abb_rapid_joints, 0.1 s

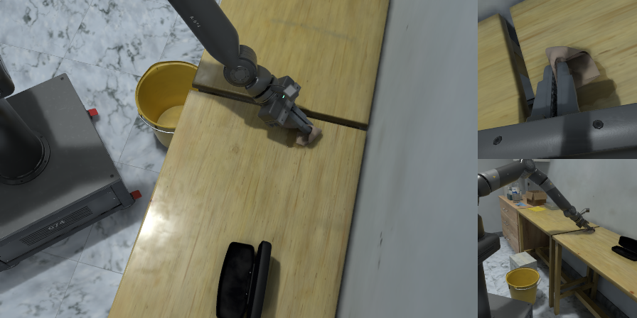R joints 15 69 -31 81 5 -11 -146, 691 -517 708, 45 -64 -62, -82 -58 0, 3. Camera 271 -885 1700, 22 34 -91, 86 -50 2
MoveAbsJ [15.1,68.7,-31.0,81.0,4.7,-10.5,-145.8], vmax, fine, tool0;
g_MoveTo 3.5;

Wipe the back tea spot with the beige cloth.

MoveAbsJ [13.6,69.9,-32.3,79.1,7.7,-9.0,-147.0], vmax, fine, tool0;
g_MoveTo 0.1;
